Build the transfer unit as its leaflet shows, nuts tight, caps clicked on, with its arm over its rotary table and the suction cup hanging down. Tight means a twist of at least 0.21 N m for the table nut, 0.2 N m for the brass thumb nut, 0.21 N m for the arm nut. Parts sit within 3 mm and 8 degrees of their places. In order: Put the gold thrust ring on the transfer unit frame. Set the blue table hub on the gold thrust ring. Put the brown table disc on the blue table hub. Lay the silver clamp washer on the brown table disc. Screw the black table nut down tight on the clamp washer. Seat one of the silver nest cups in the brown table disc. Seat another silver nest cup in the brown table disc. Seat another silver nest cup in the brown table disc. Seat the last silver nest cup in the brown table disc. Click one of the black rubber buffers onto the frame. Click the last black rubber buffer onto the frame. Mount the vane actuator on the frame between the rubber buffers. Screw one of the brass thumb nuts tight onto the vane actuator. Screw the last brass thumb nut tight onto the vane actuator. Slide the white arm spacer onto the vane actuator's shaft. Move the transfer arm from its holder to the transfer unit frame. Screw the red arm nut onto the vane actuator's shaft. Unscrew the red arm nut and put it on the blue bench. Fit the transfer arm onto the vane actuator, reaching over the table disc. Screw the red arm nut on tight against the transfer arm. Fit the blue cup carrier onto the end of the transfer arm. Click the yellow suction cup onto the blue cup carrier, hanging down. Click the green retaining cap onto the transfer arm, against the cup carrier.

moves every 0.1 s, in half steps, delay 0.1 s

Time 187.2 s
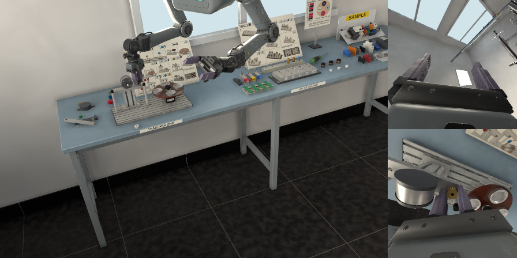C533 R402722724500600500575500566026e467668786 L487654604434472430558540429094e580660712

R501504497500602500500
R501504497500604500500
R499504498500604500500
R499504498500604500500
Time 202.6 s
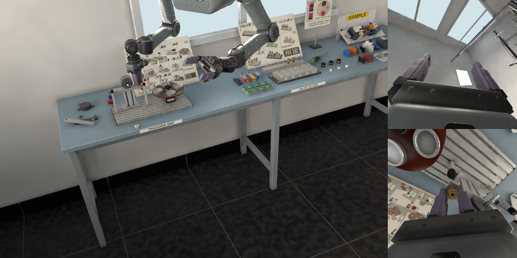C533 R402723724500600500437500422025e447669794 L487653604434472430558540429094e580660712

R500500500502608499500
R500500500500608500500
R500500500502608499500e477498503
R500500500502602499510e492500502
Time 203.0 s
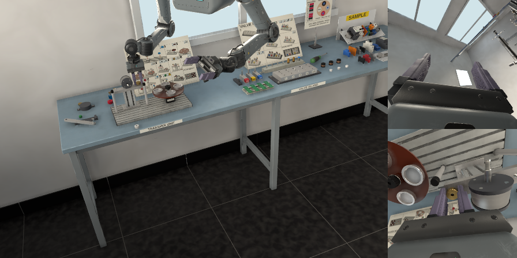C533 R402723724500600500400500493025e441669794 L487653604434472430558540429094e580660712

R500500500500564500508
hold
hold
R500500500500492500500
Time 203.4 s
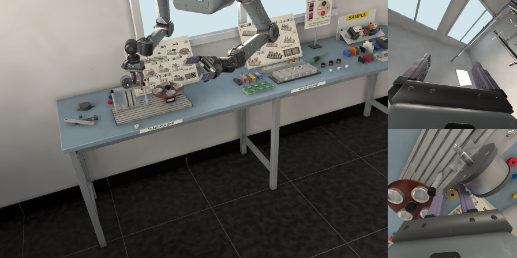C533 R402723724500600500405500531035e441669794 L487653604434472430558540429094e580660713

R500500500500454500500
R500500500500412500500
R500500500500394500500
R500500500500392500500
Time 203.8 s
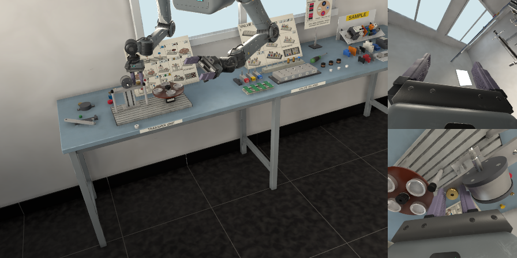C533 R402723724500600500401500487033e446669794 L487653604434472430558540429094e580660713

R500500500500392500500
R500500500500392500500
R500500500500392500500
R500500500500392500500
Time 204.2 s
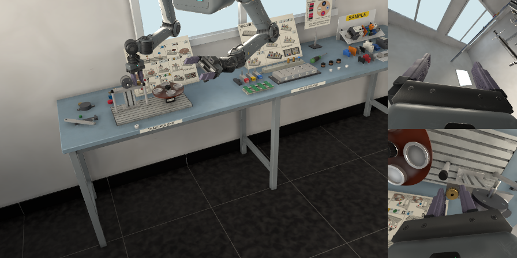C533 R402723724500600500442500418033e453669793 L487653604434472430558540429094e580660713

R500500500499392498500
R500500500499392498500
R500500500498392501500
R500500500498392501500
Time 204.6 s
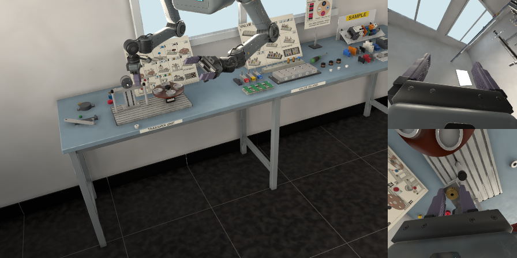C533 R402723724500600500521500402033e460669791 L487653604434472430558540429094e580660713

R500500500500392500500
R500500500500392500500
R500500500500392500500
R500500500500392500500
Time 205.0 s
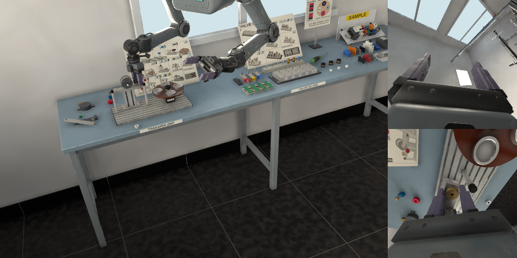C533 R402723724500600500586500450033e466669787 L487653604434472430558540429094e580660713

R499500498500392500500
R499500498500392500500
R500500500499392498500
R501500502499392498500
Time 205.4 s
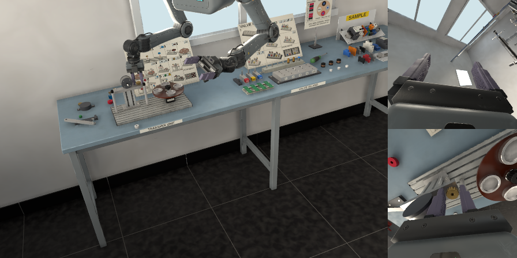C533 R402723724500600500596500529033e470669782 L487653604434472430558540429094e580660713

R502500499500392500500
R500500500498392501500
R498500501498392501500
R502500499500392500500e504500485
